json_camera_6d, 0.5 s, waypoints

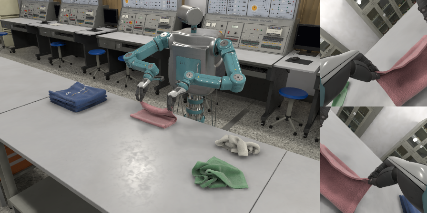R -122 -46 1734, -16 97 17, -52 6 -85, 0, tips 15 44 124, 21 51 126, 3 52 126. L 59 12 1607, -20 96 19, 65 -2 76, 0, tips 15 -39 125, 22 -50 126, 5 -48 126. Base. Camera 1598, 0 -91 -42
{"right": {"position": [-0.122, -0.046, 1.734], "rotation": [0.838, 0.226, -0.496, -0.520, 0.058, -0.852], "gripper": 0.000, "thumb": [0.015, 0.044, 0.124], "index": [0.021, 0.051, 0.126], "middle": [0.003, 0.052, 0.126]}, "left": {"position": [0.059, 0.012, 1.607], "rotation": [-0.737, -0.277, 0.616, 0.646, -0.022, 0.763], "gripper": 0.000, "thumb": [0.015, -0.039, 0.125], "index": [0.022, -0.050, 0.126], "middle": [0.005, -0.048, 0.126]}, "base": [0.000, 0.000, 0.000]}

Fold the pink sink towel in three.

{"right": {"position": [-0.132, -0.032, 1.730], "rotation": [0.823, 0.238, -0.515, -0.556, 0.158, -0.816], "gripper": 0.000, "thumb": [0.020, 0.078, 0.106], "index": [0.018, 0.026, 0.113], "middle": [0.005, 0.039, 0.119]}, "left": {"position": [0.053, 0.028, 1.601], "rotation": [-0.754, -0.275, 0.596, 0.643, -0.125, 0.756], "gripper": 0.000, "thumb": [0.019, -0.077, 0.106], "index": [0.019, -0.025, 0.113], "middle": [0.005, -0.037, 0.119]}, "base": [0.000, 0.000, 0.000]}
